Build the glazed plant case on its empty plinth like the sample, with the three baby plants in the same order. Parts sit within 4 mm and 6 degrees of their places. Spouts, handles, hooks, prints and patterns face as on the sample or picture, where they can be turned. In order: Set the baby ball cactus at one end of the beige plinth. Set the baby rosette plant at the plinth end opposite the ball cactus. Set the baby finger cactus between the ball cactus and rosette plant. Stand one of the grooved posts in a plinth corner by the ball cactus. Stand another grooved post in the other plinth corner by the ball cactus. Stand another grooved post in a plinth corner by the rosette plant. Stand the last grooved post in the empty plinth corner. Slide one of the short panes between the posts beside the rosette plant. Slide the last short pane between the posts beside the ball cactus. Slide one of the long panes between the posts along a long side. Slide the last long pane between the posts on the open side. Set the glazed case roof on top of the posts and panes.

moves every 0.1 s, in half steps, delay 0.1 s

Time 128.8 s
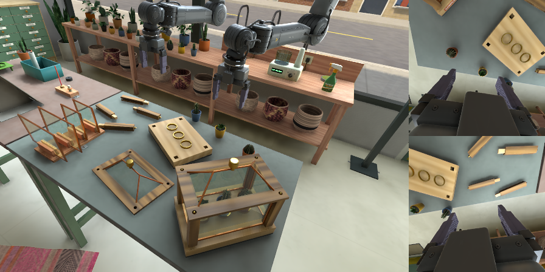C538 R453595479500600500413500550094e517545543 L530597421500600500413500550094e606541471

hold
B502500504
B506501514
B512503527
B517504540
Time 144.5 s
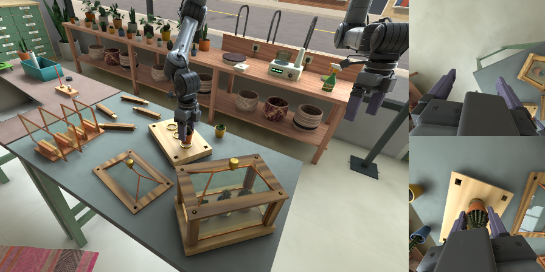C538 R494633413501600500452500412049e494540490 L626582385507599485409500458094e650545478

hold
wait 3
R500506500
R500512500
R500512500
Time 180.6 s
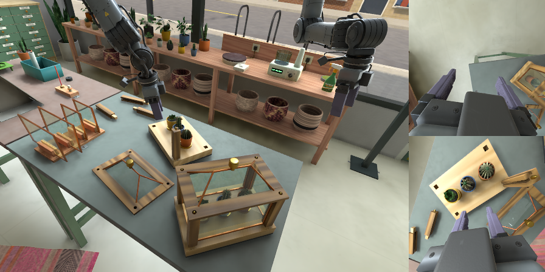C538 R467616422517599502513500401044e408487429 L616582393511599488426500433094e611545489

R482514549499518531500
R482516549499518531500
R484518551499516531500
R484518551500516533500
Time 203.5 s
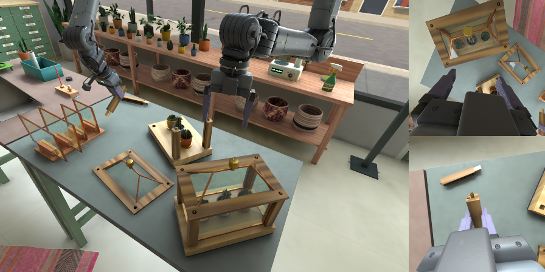C538 R415625470520590538588500453023e411503486 L521582366497599484401500517094e594544428

R527486489513534490500
R529486488513534490500
R529486488511534489500
R529488488510534487500
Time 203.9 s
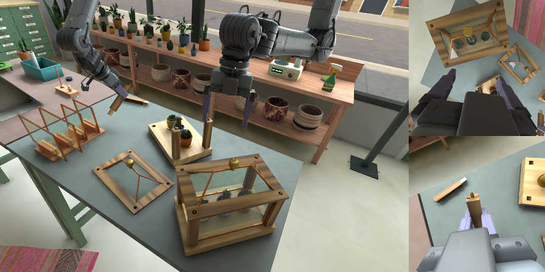C538 R421622467536585539573500431023e413506482 L521582366497599484401500517094e594544428

R529488488509534488500e502502486
R530490487509534488500e501498489
R527490486507534487500e504502492
R527494486507534487500e508508497
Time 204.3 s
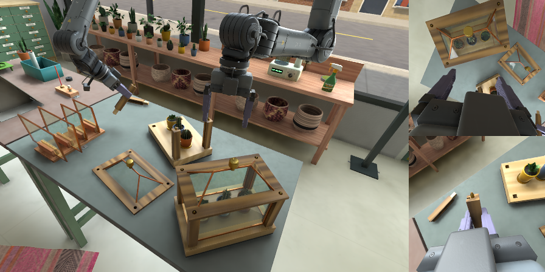C538 R427620464554578533552500415023e415507479 L521582366497599484401500517094e594544428

R529494485506534485500e508512501
R528494484505534486500e503512508
R526494485503534485500e501506514
R526494485503534485500
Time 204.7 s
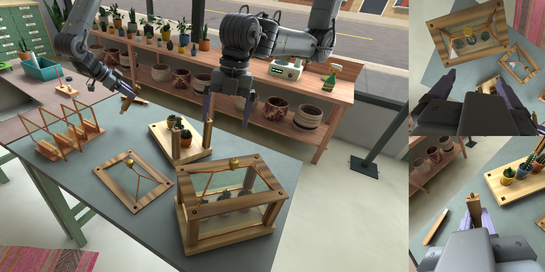C538 R433618462567571522532500405023e416509480 L521582366497599484401500517094e594544428

R528494484503534485500
R527492482501534484500
R525492483498534484500
R525494483498536484500
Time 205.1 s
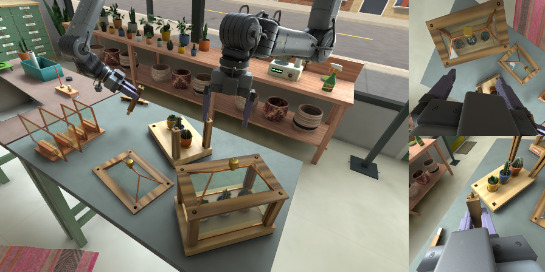C538 R440617457579561502503500400023e416512485 L521582366497599484401500517094e594544428

R525494480498536484500
R524494482498534484500
R521494481496534485500
R521492481495534486500
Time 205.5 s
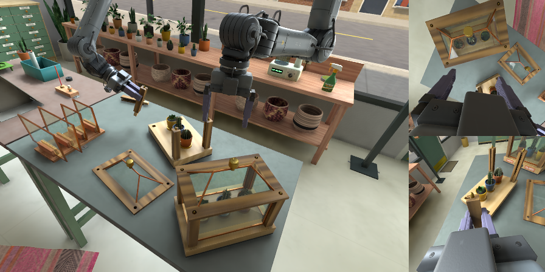C538 R445616453584551480476500403023e418515495 L521582366497599484401500517094e594544429

R522492483495534486500
R521492481493534485500
R521494481492536486500
R520494480490536487500
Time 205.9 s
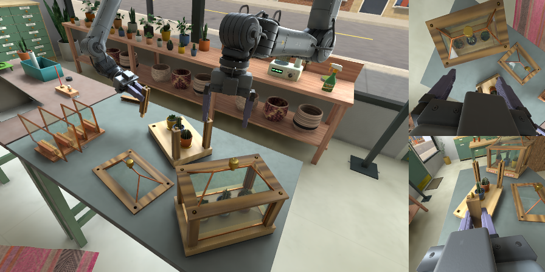C538 R450614449581540456452500412023e421518509 L521582366497599484401500517094e594544429

R519494482490534487500
R518496481490534487500
R519502482489534489500
R518506484488534491500
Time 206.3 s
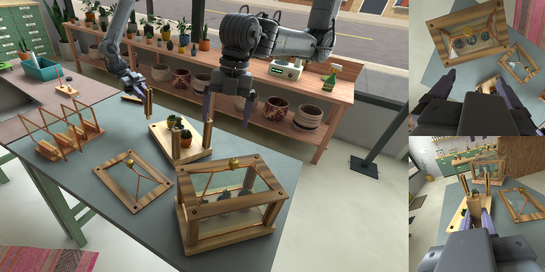C538 R454613445569529434431500428023e430523522 L521582366497599484401500517094e594544429

R515508486491530492500
R511508491492524493500
R507508492494516495500
R505506496496508498500
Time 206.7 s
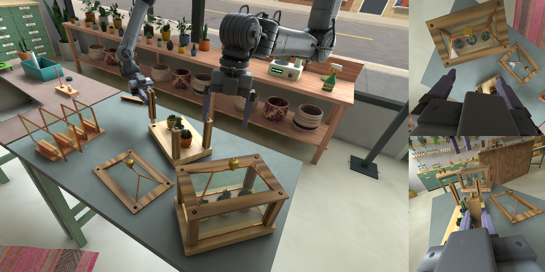C538 R457614442554520418417500445023e441528529 L521582366497599484401500517094e594544428

R500502497
R500500497500502500500
hold
hold
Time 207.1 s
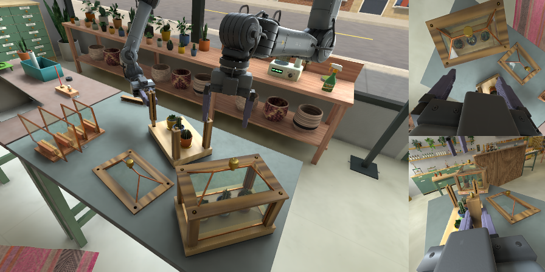C538 R457615441551518416414500448023e444530529 L521582366497599484401500517094e594544428

hold
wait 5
R500502503
R500506503497500500500
R498508501
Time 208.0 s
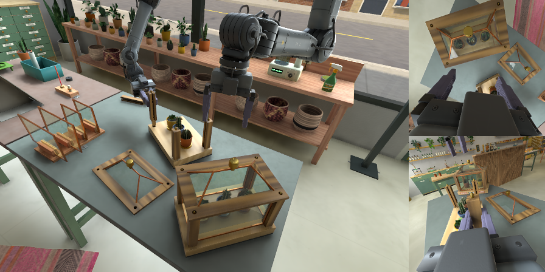C538 R458615441551518416414500448023e444530529 L521582366497599484401500517094e594544428

R499510498500500500500
R501512502
R500512503
R500514503503500500500
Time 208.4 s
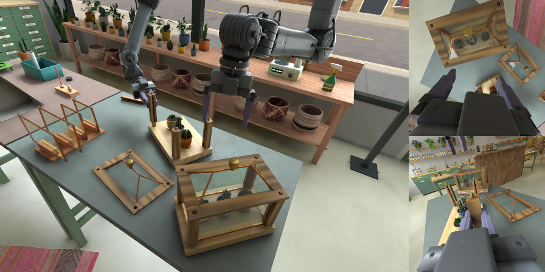C538 R457617441551517416414500448023e444531526 L521582366497599484401500517094e594544428

R502520503504500502500
R504522505504500502500
R502522506506500501500
R502524506
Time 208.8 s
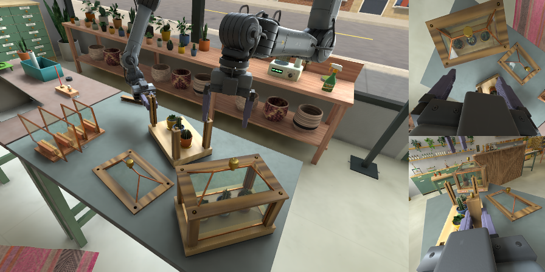C538 R457620441551517415414499449023e444532524 L521582366497599484401500517094e594544428

R502528506
R502528506
R503524508
R503520508505500504500
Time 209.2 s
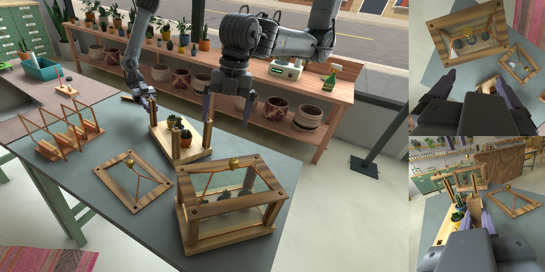C538 R457624441551517416414500449023e444533519 L521582366497599484401500517094e594544428

R503520508
R503522508507500502500
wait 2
R501512504504500502500
R500504500501500502521
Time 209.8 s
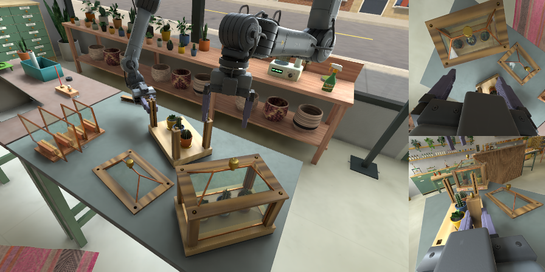C538 R457624441551517416414500449023e444534518 L521583366497599484401500517094e594544429

R500502500
hold
hold
hold
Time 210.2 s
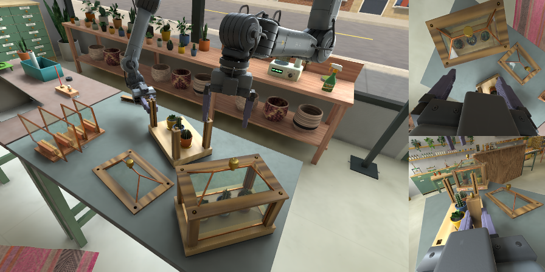C538 R457624441551517416414500448023e444534519 L521582366497599484401500517094e594545428

R499500498500500500500
hold
R500500500
hold
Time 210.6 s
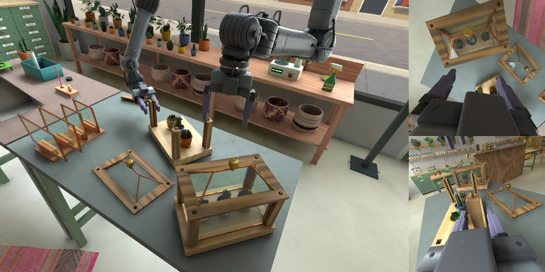C538 R457624441551518416414500448044e444534518 L521582366497599484401500517094e594544428

hold
hold
R493498513
R482494529
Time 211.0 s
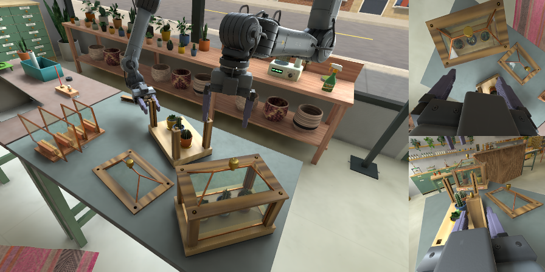C538 R457624442551517416414500448044e444533518 L521582366497599484401500517094e594544428

R470490546503504500500
R466488551505510504500
R472494545512518506500
R476500531519524508500
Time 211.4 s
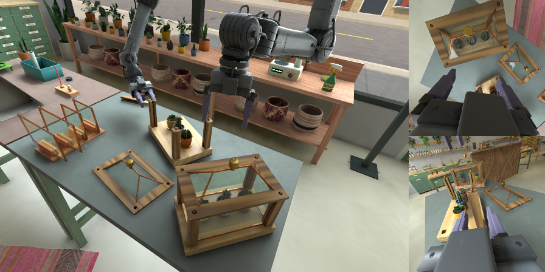C538 R451622451546521414412500453044e443530527 L521582366497599484401500517094e594544429

R479504522520528510500
R478506520522528508500
R478506520522528506500
R479506519522530506500
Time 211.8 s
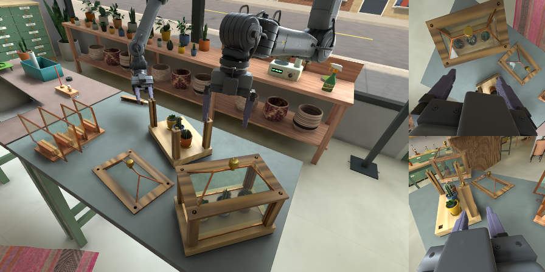C538 R446623456526538411404500472044e453526544 L521582366497599484401500517094e594544429

R482508522522530506500
R483510523521528504500
R480510523522528503500
R482508522524528502500
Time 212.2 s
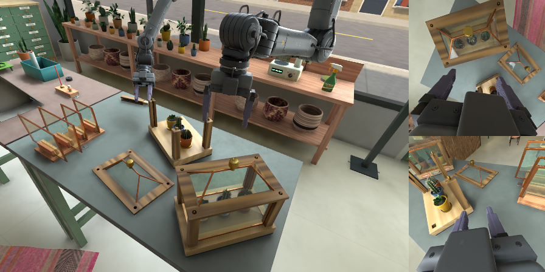C538 R442624461506553416400500493044e464524553 L521582366497599484401500517094e594544429

R482508522523528500500
R483510523522528498500
R483510523523528497500
R484510525522530496500
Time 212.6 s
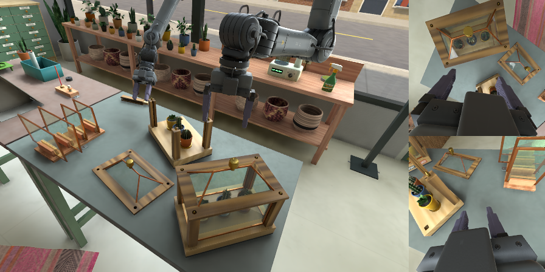C538 R438626466491566425401500512044e473522557 L521582366497599484401500517094e594544428

R484508525522530496500
R485508527522528493500
R484508525522528493500
R484508525521528491500
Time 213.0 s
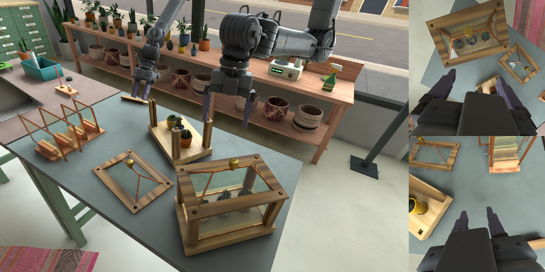C538 R435628472479578441406500534044e481522558 L521582366497599484401500517094e594544428

R487510525520528490500
R486510524520528490500e520512487
R487510525520528490500
R487508525520528487500
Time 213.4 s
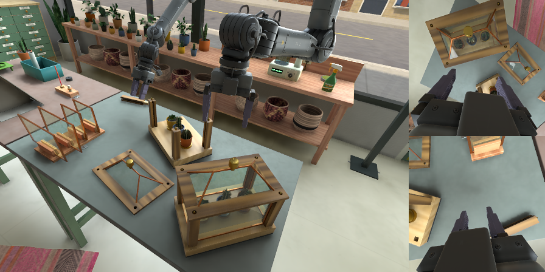C538 R431630478474589462417500556044e485523556 L521582366497599484401500517094e594544428

R487508525519528485500
R487508525516528485500
R490508526516528485500
R490508526517528482500
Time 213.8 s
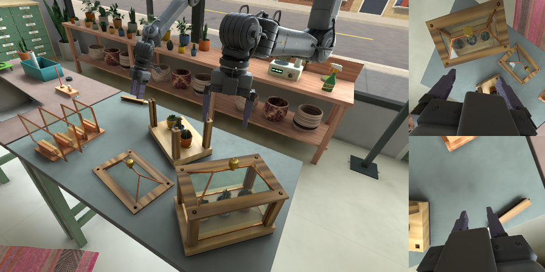C538 R428632484478595479431500572044e486527553 L521582366497599484401500517094e594544428

R490508523515528481500
R491510525514528482500
R491508525514526482500
R493508523512528480500
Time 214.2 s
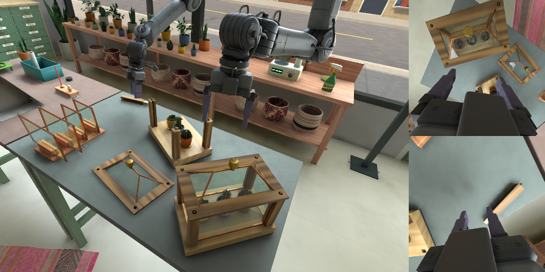C538 R426634490489599493448500585044e486531546 L521582366497599484401500517094e594544428

R492508522510528480500
R493508523508528478500
R493508523508528478500
R493508521508528478500
